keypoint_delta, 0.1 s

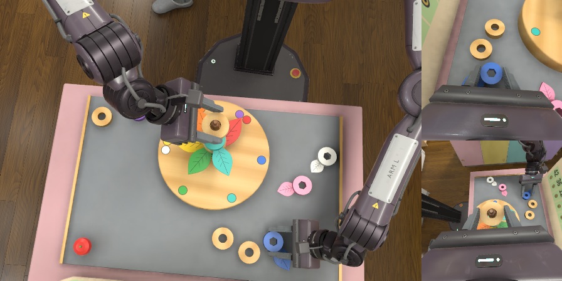R 12 732 212, 68 73 -3, -5 0 -100, 54. L 165 1011 -19, -68 74 4, 5 0 100, 50. Base. Camera 1044, 0 97 24, 100 0 0

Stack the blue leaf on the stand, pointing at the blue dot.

R500534500499500490500500510 L500500500499501489501500509 B500500500
